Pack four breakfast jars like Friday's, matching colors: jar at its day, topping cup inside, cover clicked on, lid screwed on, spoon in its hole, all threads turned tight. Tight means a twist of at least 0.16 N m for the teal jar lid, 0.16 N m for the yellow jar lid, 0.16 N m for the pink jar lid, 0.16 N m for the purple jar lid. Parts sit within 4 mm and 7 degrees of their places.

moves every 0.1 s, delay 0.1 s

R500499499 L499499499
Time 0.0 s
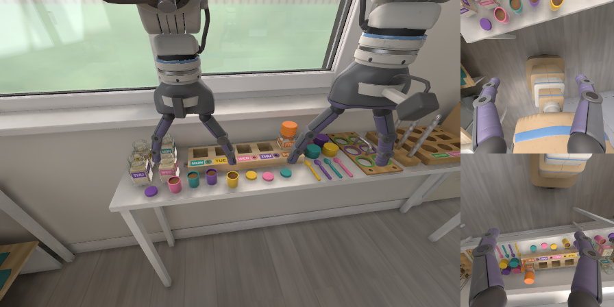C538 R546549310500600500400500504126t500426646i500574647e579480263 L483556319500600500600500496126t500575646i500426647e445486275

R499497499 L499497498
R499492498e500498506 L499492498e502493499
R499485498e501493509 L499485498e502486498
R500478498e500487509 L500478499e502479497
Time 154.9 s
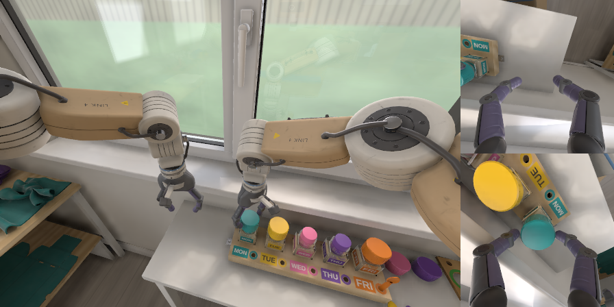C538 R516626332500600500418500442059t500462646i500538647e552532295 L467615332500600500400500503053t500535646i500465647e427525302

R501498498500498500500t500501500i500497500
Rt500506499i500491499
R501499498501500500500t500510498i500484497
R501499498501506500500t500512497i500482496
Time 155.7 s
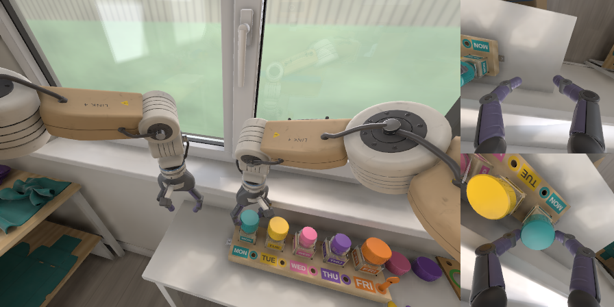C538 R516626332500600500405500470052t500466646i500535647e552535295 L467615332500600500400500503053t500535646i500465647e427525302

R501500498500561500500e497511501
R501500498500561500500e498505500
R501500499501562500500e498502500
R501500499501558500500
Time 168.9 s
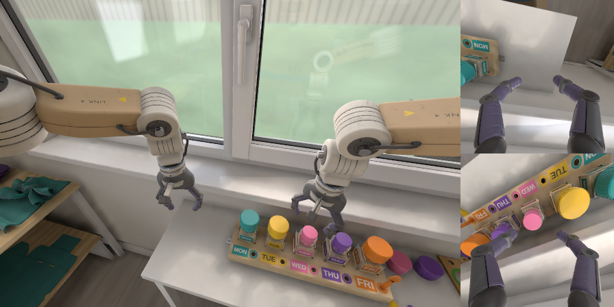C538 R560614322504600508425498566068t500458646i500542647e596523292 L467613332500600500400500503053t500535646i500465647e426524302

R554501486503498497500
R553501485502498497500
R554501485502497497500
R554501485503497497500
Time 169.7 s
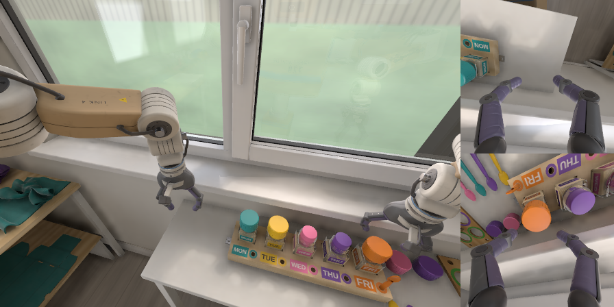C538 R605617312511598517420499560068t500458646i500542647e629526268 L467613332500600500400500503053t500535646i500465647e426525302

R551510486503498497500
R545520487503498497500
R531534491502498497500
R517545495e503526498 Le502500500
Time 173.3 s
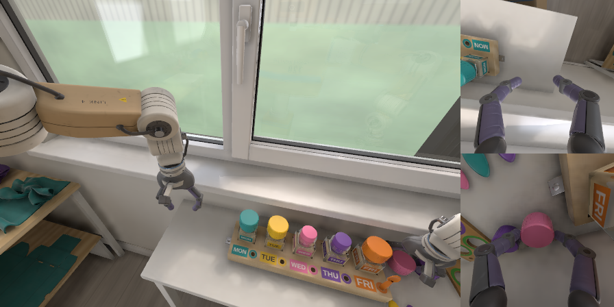C538 R629645309516597520422500563054t500464646i500535646e637545257 L466613332500600500400500503053t500535646i500465647e426524302

R495448486
R494444494500498500500
R485447502499491500500e500480497
R474453506499482500500
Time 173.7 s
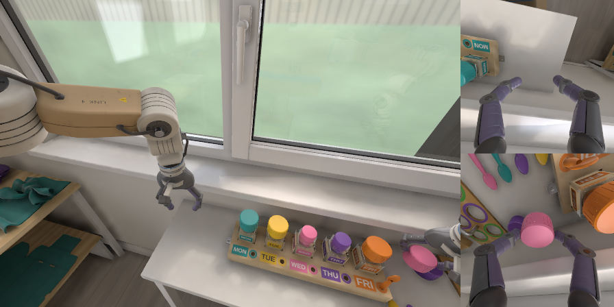C538 R627625305516596521421499561054t500464646i500535646e641539248 L466613333500600500400500503053t500535646i500465647e426524302

R462464509499472500500
R453476511499466500500
R447483512500462500500
R447487513500462500500
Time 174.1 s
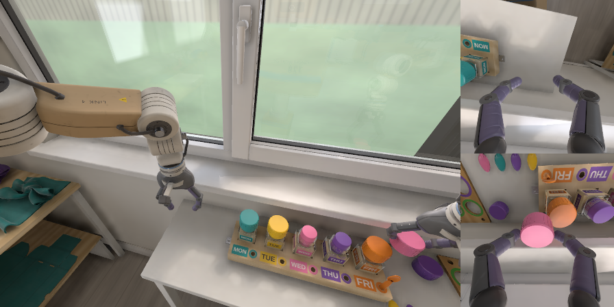C538 R611612310507597525403500525054t500464646i500535646e639533252 L466613333500600500400500503053t500535646i500465647e426524302

R447489513500462500500
R446489513500461500500e482487529
R446489512500461501500
R446489513500462501500
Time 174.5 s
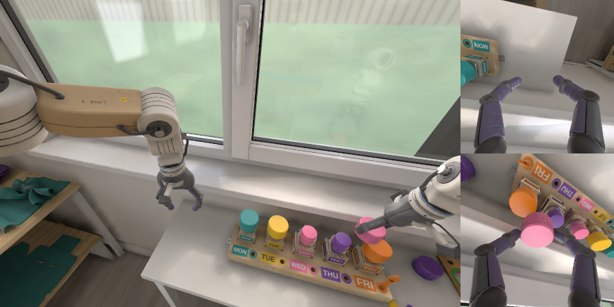C538 R589609315493597525404501471054t500464646i500535646e634529262 L466613333500600500400500503053t500535646i500465647e426524302

R447494512500465501500
R449500511500471500500
R454510508500482500500
R461518505500491500500
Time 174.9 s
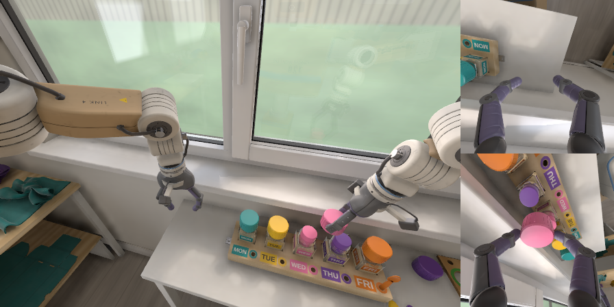C538 R568608320483597519427500431054t500464646i500535646e623526275 L467613333500600500400500503053t500535646i500465647e426524302

R475519502
R487515500e490507510
R496507499
hold
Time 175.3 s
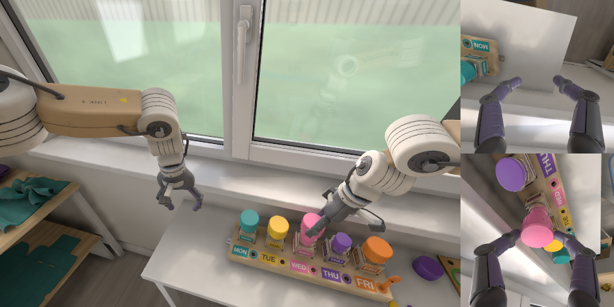C538 R559615321482597518430500428054t500464646i500535646e615529283 L467613332500600500400500504053t500535646i500465647e426524301

hold
hold
hold
R500506498t500507500i500490499
R500513498t500511498i500484497
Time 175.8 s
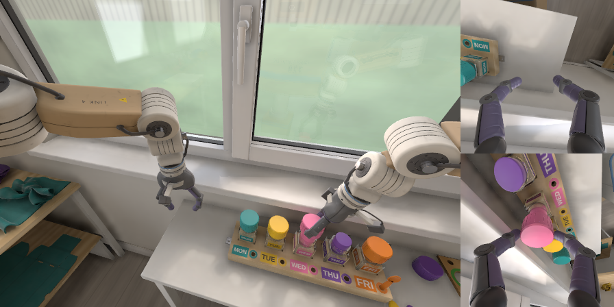C538 R559615321482597518430500428054t500464646i500535646e615529283 L467613332500600500400500503053t500535646i500465647e426524302

R499517498t500512498i500483497
R499515499t500513498i500482497
R499512498t500512498
R500507498
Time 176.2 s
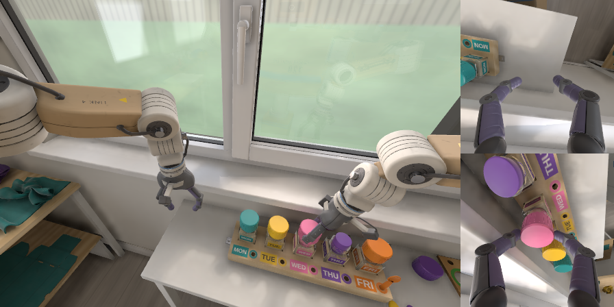C538 R559622321482597518430500428052t500466646i500535647e615533284 L467613332500600500400500503053t500535646i500465647e426524302

R499503499i500482496
hold
hold
R498500499500523500500
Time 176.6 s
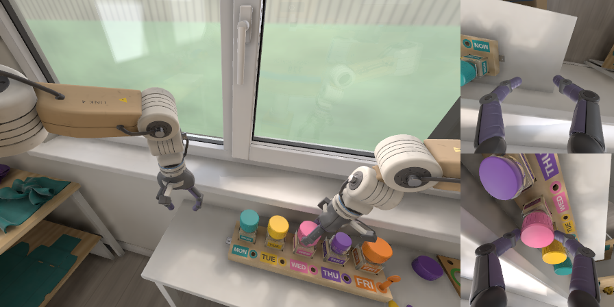C538 R559624321482597518430500428052t500466646i500535647e615535284 L467613333500600500400500503053t500535646i500465647e426524302

R497500498500546500500
R497500498500559500500
R496500499500561500500e465496520
R496500500500561500500e459486520
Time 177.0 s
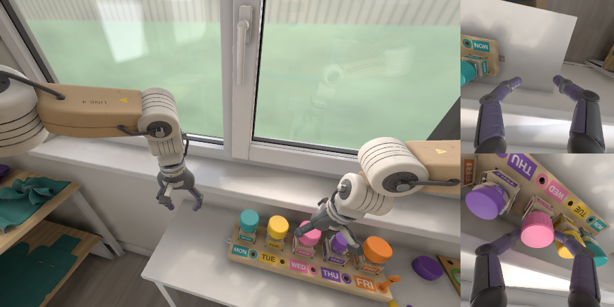C538 R559624321495597525402500482052t500466646i500534646e610536288 L467613333500600500400500503053t500535646i500465647e426524302

R496500500500560500500e453481518
R497500501500560500500e454482514
R498500502501560500500e458486510
R498500502501561500500e459492508
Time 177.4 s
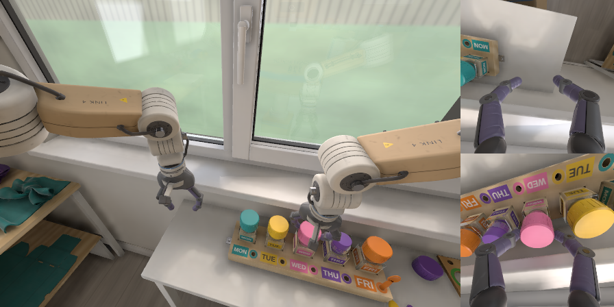C538 R558624321515597520420500560052t500465646i500534646e593529295 L467613333500600500400500503053t500535646i500465647e427524302

R499500502501557500500e467499506
R499499501500538500500
R500499500
hold
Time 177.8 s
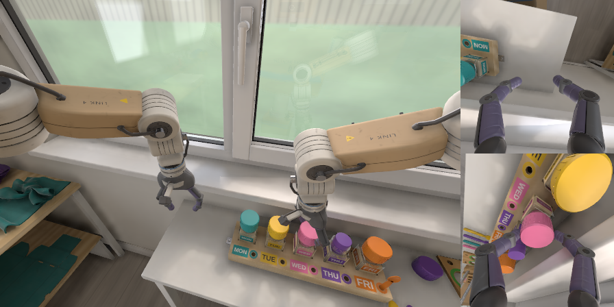C538 R558624321524597507472501596052t500465646i500534646e581527297 L467614333500600500400500503053t500535646i500465647e427524302

hold
Rt500506499i500491499
R500500499501499500500t500499500i500499500
R500499499501500500500t500498500i500502500
Rt500497500i500504500
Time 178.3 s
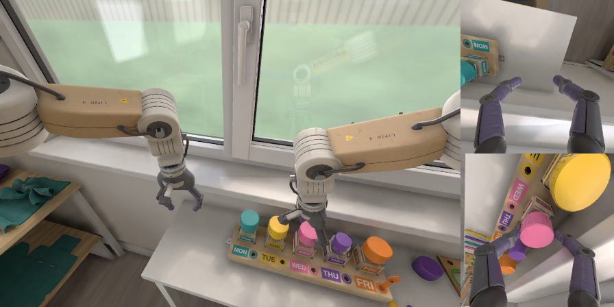C538 R558625321524597507472500596055t500463646i500534646e580527297 L467614332500600500400500503053t500535646i500465647e427524302

R501498499500493502500
R501498499499480503500
R502498498497462504500e521490494
R502499498496448505500
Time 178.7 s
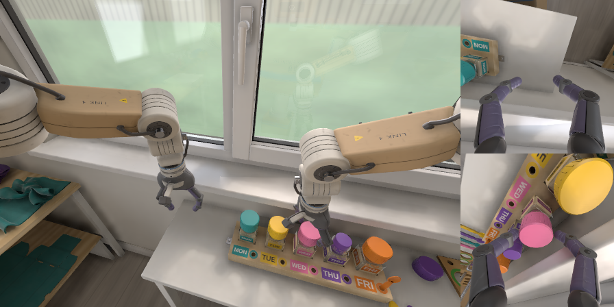C538 R558624321520597510455500589060t500461646i500538646e583527296 L467614332500600500400500503053t500535646i500465647e427524302

R502499498494440506500
R502498499493437505500e525493491
R502498500492439503500e518499494
R501498500492438501500
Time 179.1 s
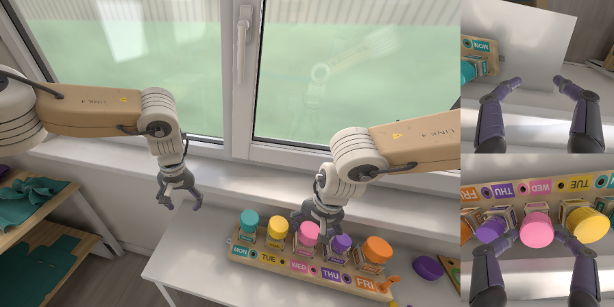C538 R558624321503599512404500526060t500461646i500538646e593522292 L467613332500600500400500503053t500535646i500465647e426524302

R501499500491438499500e502506501
R501498499493443497500
R499498498495463498500
R499498499498484499500
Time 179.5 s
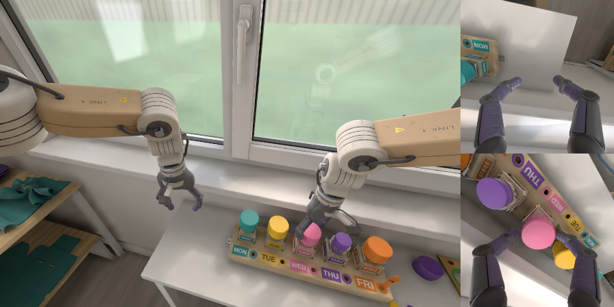C538 R559624321500600501415500447061t500461646i500538646e595523292 L467613332500600500400500503053t500535646i500465647e426524301

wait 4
R500499498
hold
hold
R500499499
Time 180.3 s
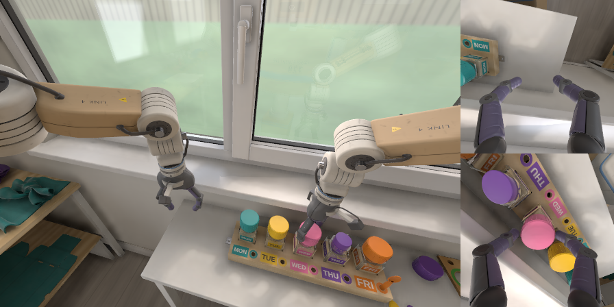C538 R559624321500600500419500442061t500461646i500538646e594523292 L467613332500600500400500503053t500535646i500465647e426524301

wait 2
Rt500505500i500495500
R500499499500499500500
Rt500505500i500499500
R500499499500499500500t500505500i500501500
R500498498501500500500t500502500i500495500
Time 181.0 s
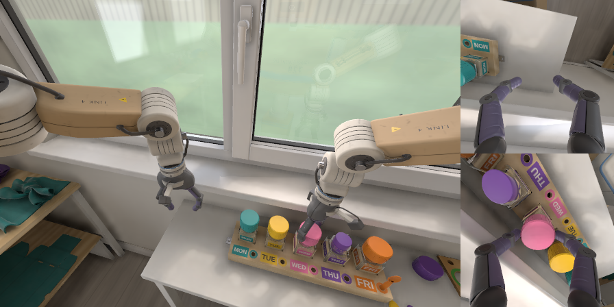C538 R559624321500600500419500441055t500465646i500537647e594523292 L467613332500600500400500503053t500535646i500465647e426524302

R500498498501505500500t500505499i500487498
R500499498500526500500t500510498i500481497
R500500499500547500500i500482496
R500500499500559500500t500512497i500482496
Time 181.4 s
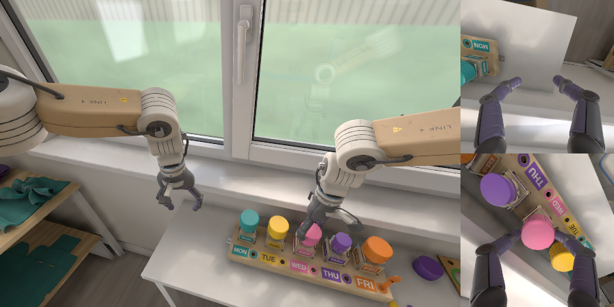C538 R559624321500600500412500452052t500466646i500535647e595524292 L467613332500600500400500503053t500535646i500465647e426524302

R500500499500561500500
R500500499500562500500e501512502
R500500499500562500500
R500500499500561500500
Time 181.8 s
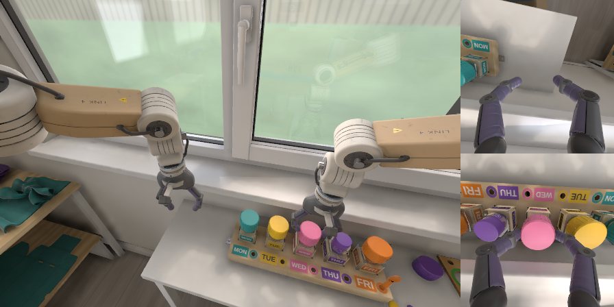C538 R559624321500600500406500534052t500467646i500535646e597529293 L467613332500600500400500503053t500535646i500465647e426524302

R500500499500557500500e502510501
R500500499501538500500
hold
R500499499500503500500
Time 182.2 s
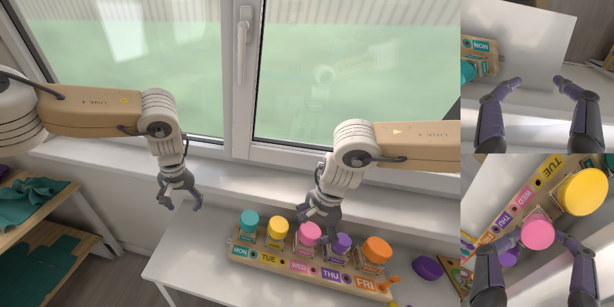C538 R559625321500600500454500589052t500466646i500535646e598532293 L467614332500600500400500503053t500535646i500465647e427524302

hold
hold
hold
R500500499500499500500t500509499i500486498
Rt500503500i500495500
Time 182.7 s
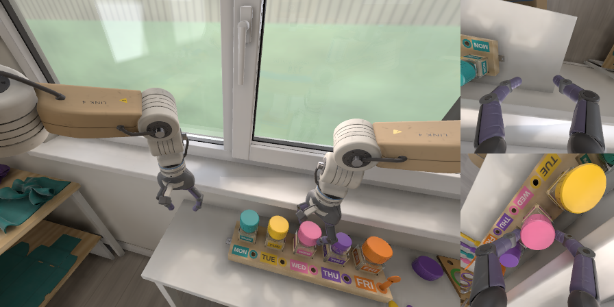C538 R559625321500600500456500590052t500466646i500535646e598532293 L467614332500600500400500503053t500535646i500465647e427524302

R500499499t500499500i500501500
R500499499500498500500t500497500i500503500
R500499499500479500500t500497500i500503500
R500499498500457500500
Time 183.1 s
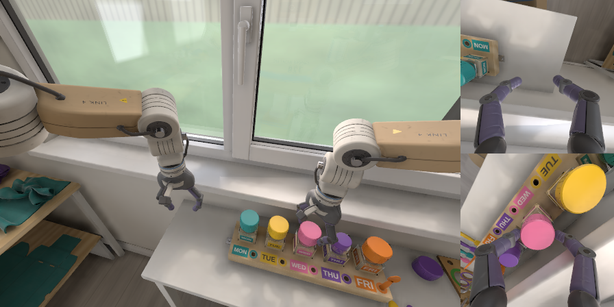C538 R559625321500600500455500589056t500464646i500536647e598532293 L467614332500600500400500503053t500535646i500465647e427524302

R499498498501443500500e495489500
R499498498501439500500t500499500
R500498499500437500500
R500498499499437500500t500499500
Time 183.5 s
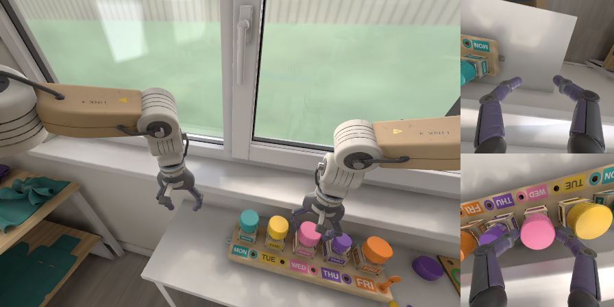C538 R559625321500600501408500539059t500462646i500538647e597528293 L467613332500600500400500503053t500535646i500465647e426524301

R500498499500436500500e493489500
R499498499500441500500
R500498499500462500500
R500498499500484500500
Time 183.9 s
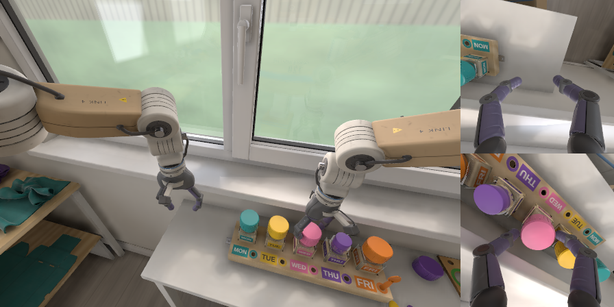C538 R559624321500600500411500454060t500461646i500538647e595524292 L467613332500600500400500503053t500535646i500465647e426524301

hold
hold
Rt500505500i500495500
R499499498500499500500
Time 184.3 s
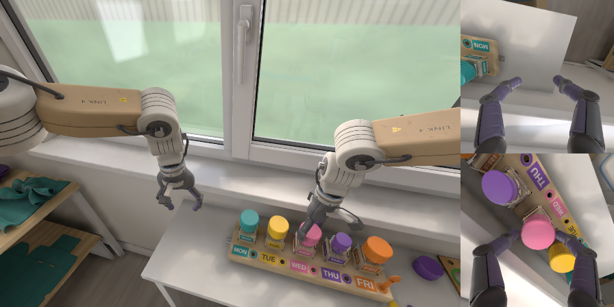C538 R559624321500600500419500442060t500461646i500538647e595524292 L467613332500600500400500503053t500535646i500465647e426524301

Rt500505500i500499500
R500499499t500501500i500498500
Rt500505499i500492499
R500499499500506499500t500509498i500485497
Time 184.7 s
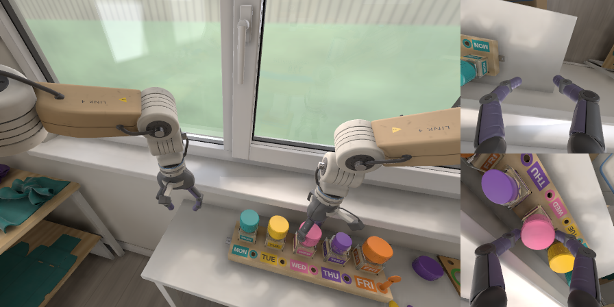C538 R559624321500600500419500441055t500465646i500537647e595524292 L467613332500600500400500503053t500535646i500465647e426524301

R500499499501526499500t500512497i500482496
R500500499501547500500t500511498
R500500499501559500500t500512498i500482497e504509501
R500500499500560500500
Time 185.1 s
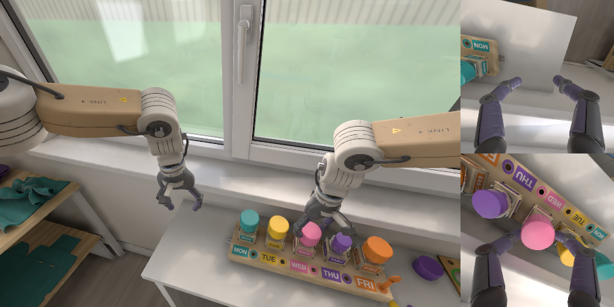C538 R559625321500600500402500481052t500466646i500535646e596526293 L467613332500600500400500503053t500535646i500465647e427524302

R500500499500561500500
R500500499500561500500
R500500499500562500500e503511501
R500500499501558500500
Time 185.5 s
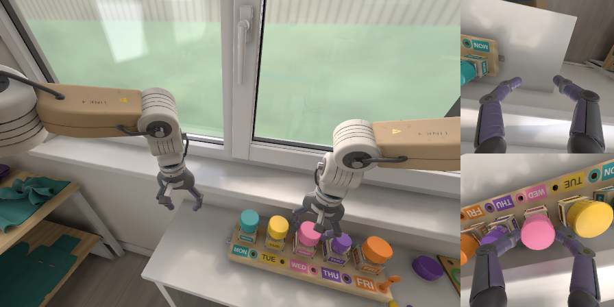C538 R559625321500600500422500562052t500466646i500535646e597530293 L467613332500600500400500503053t500535646i500465647e427524302

R500500499501537500500
R500500499500516500500
hold
hold
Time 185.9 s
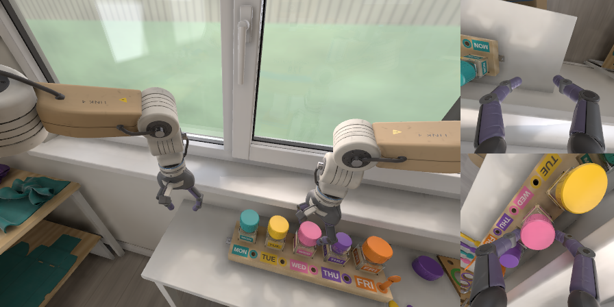C538 R559625321500600500457500590052t500466646i500535646e598532293 L467613332500600500400500503053t500535646i500465647e427524302

R500499499501498500500t500509499i500487498
Rt500503500i500495500
R500499499500500500500t500499500i500501500
R500499499500498500500t500497500i500503500
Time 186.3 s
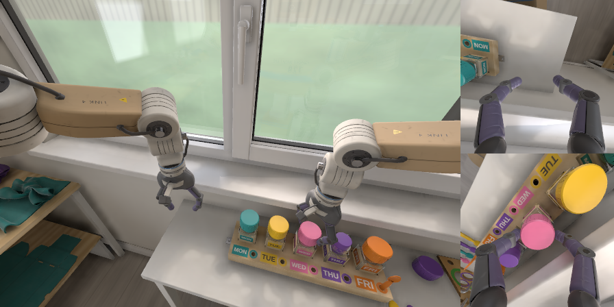C538 R559625321500600500456500590054t500465646i500535647e598532293 L467613332500600500400500503053t500535646i500465647e427524302

R500499499500479500500t500497500i500503500
R500498499500457500500e497491500
R499498498500443500500t500498500
R499498498500438500500
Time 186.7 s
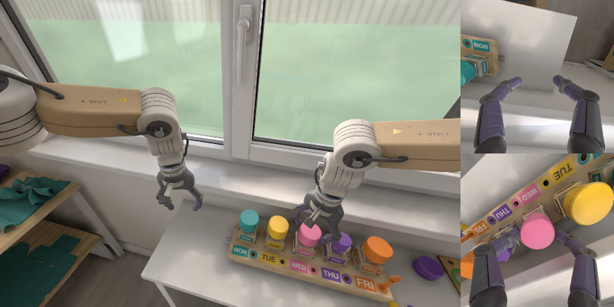C538 R559625321500600500425500566059t500462646i500538647e598531293 L467613332500600500400500504053t500535646i500465647e426524301

R499498499500437500500
R500498499500437500500e491489501
R500499499500437500500
R500498499500440500500
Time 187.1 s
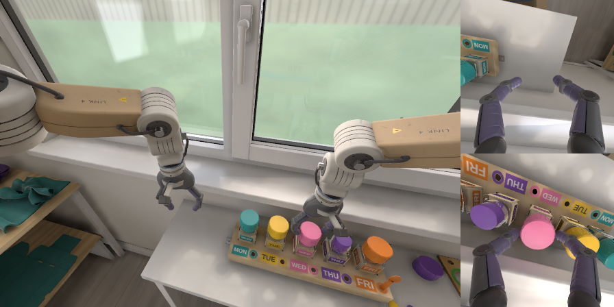C538 R559625321500600500401500485061t500461646i500538647e596527293 L467613332500600500400500503053t500535646i500465647e426524301

R500499498500461500500
R500498499500484500500
R500499499
hold
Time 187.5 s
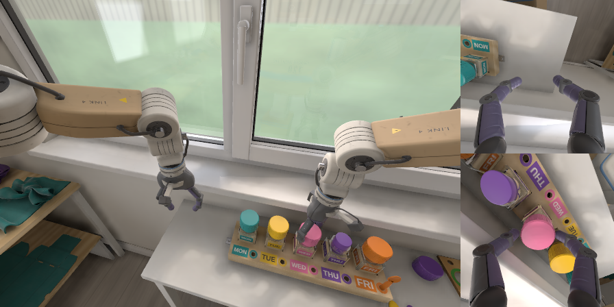C538 R559625321500600500419500442061t500461646i500538647e595524292 L467613332500600500400500503053t500535646i500465647e426524302

Rt500505500i500495500
hold
R500498498500499499500t500505500i500495500
Rt500505500i500501500
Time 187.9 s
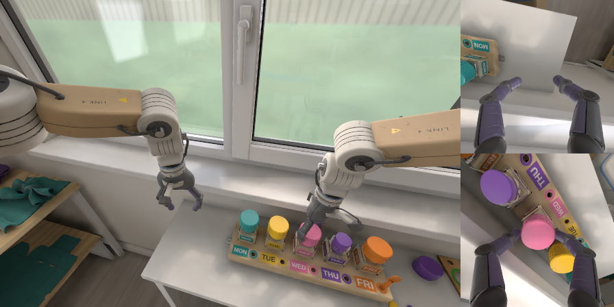C538 R559625321500600500419500442055t500465646i500536647e595524293 L467613332500600500400500503053t500535646i500465647e426524302

R500498498500499500500t500503499i500495499
R500499499500500500500t500506499i500488498
R499499499500506500500t500510498i500481496
R499499498500526500500t500511497i500482496
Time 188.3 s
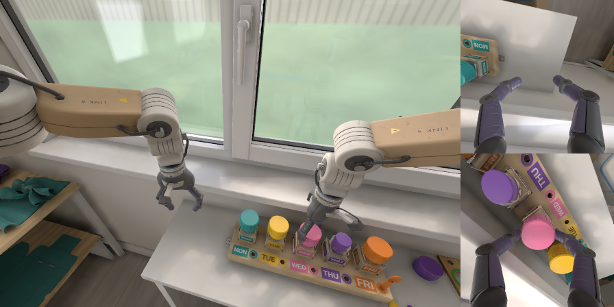C538 R559625321500600500419500442053t500466646i500535647e595524292 L467613332500600500400500503053t500535646i500465647e426524301

R500500498501547500500t500512497i500482496e502508501
R500500499501559500500
R500499499500562500500
R500499499500562500500
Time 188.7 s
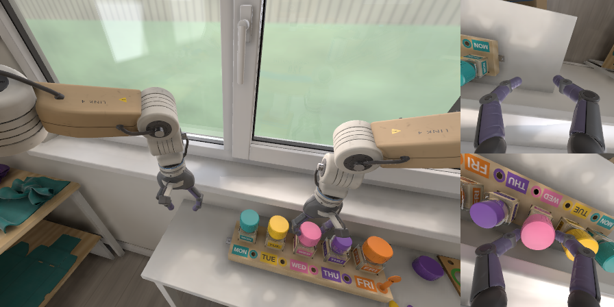C538 R559625321500600500400500502051t500467646i500535646e596526293 L467613332500600500400500503053t500535646i500465647e426524302

R500499499500561500500e503510501
R500500499501561500500
R500500499501557500500
R500499499500537500500
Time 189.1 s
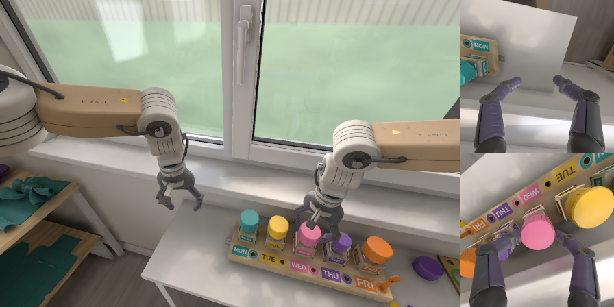C538 R559625321500600500436500577051t500467646i500535646e598531293 L467613332500600500400500503053t500535646i500465647e426524302

R500499499500516500500
hold
hold
R500499499500499500500t500509499i500487498
Rt500503500i500495500
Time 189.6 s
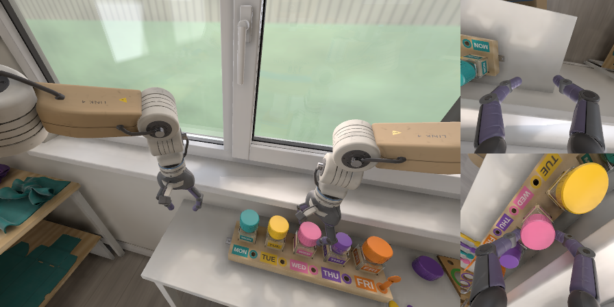C538 R559625321500600500456500590051t500467646i500535646e598533293 L467613332500600500400500503053t500535646i500465647e427524302

R500499499500500500500t500499500i500501500
R500498499t500497500i500503500
R500498499500490500500t500497500i500503500
R500498499500476500500e496494501
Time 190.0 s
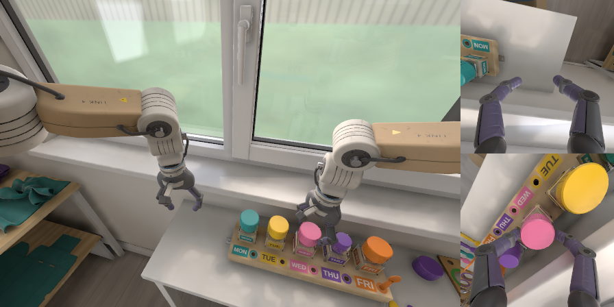C538 R559625321500600500455500589057t500463646i500537647e598533293 L467613332500600500400500503053t500535646i500465647e427524302

R499499498500459500500
R499499498500446500500t500499500
R499499498500439500500
R500498499500437500500t500499500e493488500
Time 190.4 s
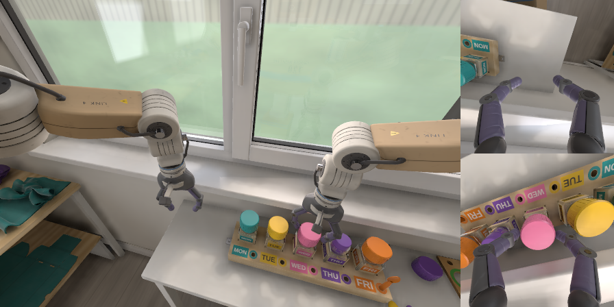C538 R559626321500600500411500546059t500462646i500538647e597531293 L467614332500600500400500503053t500535646i500465647e427525302

R500498499500437500500
R500498499500440500500
R499498499500462500500
R499498499500485500500
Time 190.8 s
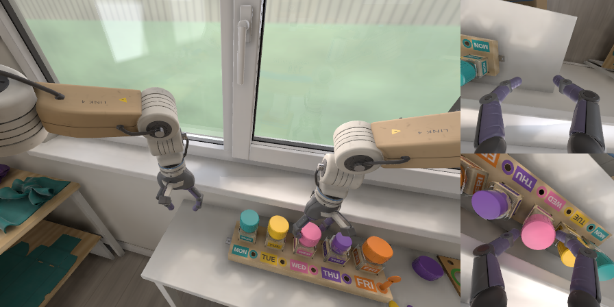C538 R559625321500600500406500465060t500461646i500538647e596526293 L467613332500600500400500503053t500535646i500465647e426524302

hold
hold
R500499498500500500500t500505500i500495500
R500499498500499500500
R500499499500498500500t500505500i500495500
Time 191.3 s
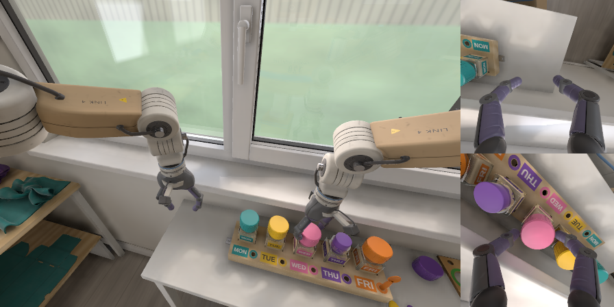C538 R559625321500600500409500459058t500462646i500537647e595525293 L467613332500600500400500503053t500535646i500465647e426524302

Rt500501500i500498500
R499498499500500500500t500505499i500492499
R499499499500506500500t500509498i500485497
R500500499500526500500t500511498i500482496
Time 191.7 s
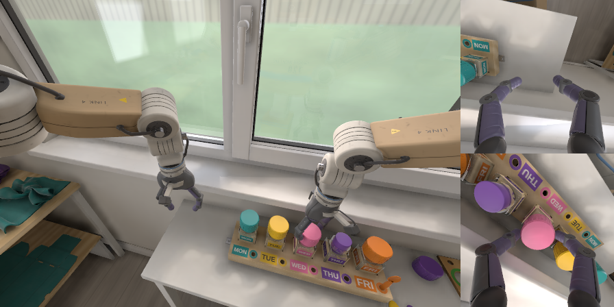C538 R559625321500600500409500458054t500465646i500536647e595525293 L467613332500600500400500503053t500535646i500465647e426524302

R500500499500548500500t500511498e502507501
R500500499500561500500t500512497i500482496
R500500499500564500500
R500500499500563500500t500512498
